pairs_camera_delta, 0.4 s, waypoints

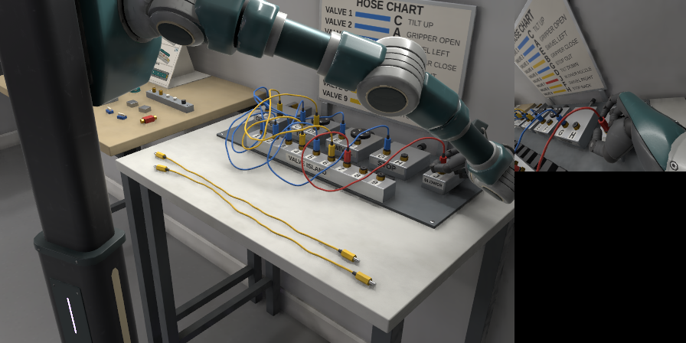R 400 -21 1172, -61 12 79, 68 -43 59, 11, tips 19 29 106, 19 66 107, 6 44 66, -10 42 57, -22 41 52. Base. Camera 600, -2 -89 -46

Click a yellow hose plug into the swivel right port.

position x=+2 y=+0 z=-1 grip=+2 thumb thumb_x=-1 thumb_y=-1 thumb_z=+1 index index_x=-1 index_y=+1 index_z=+0 middle middle_x=+0 middle_y=+0 middle_z=+8 ring ring_x=+0 ring_y=-1 ring_z=+6 little little_x=+1 little_y=-2 little_z=+7 | base forward=+0 left=+0 turn_left=+0.0
